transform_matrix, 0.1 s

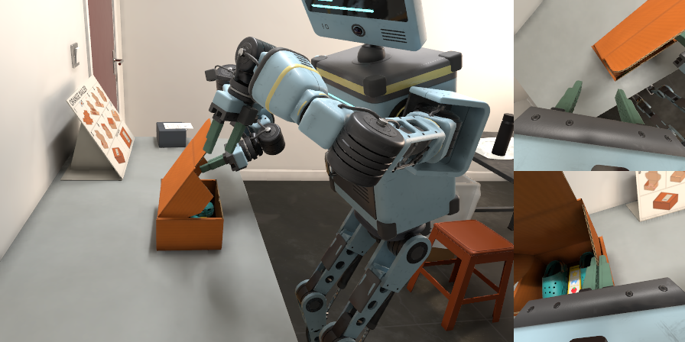R 482 -101 134, 88 -14 -44, -16 -99 -2, 2. L 496 138 285, 31 -7 -95, -80 -55 -22, 62. Base. Camera 689 964 594, -30 -87 -39, -95 29 8
right matrix: 0.436 -0.164 0.885 0.482 -0.089 -0.986 -0.139 -0.101 0.896 -0.018 -0.445 0.134; gripper: 0.002
left matrix: 0.507 -0.803 0.314 0.496 -0.830 -0.553 -0.072 0.138 0.232 -0.224 -0.947 0.285; gripper: 0.062
base: 0.000 0.000 0.000

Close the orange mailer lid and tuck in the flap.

right matrix: 0.430 -0.167 0.887 0.482 -0.087 -0.986 -0.143 -0.101 0.899 -0.015 -0.439 0.134; gripper: 0.000
left matrix: 0.406 -0.880 0.246 0.505 -0.901 -0.431 -0.057 0.131 0.156 -0.198 -0.968 0.301; gripper: 0.070
